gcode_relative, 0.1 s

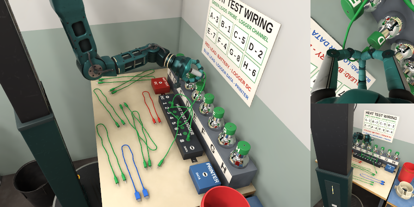R 549 -135 235, 79 -33 -52, 15 92 -35, 0, tips 0 -10 138, 4 2 135, -9 5 138. Base. Camera -55 -745 797, 39 65 -65, 86 -51 1

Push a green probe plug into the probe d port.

G91 G1 X-0.3 Y0.1 Z2.8 A0.0 B0.0 C0.0 S18.8
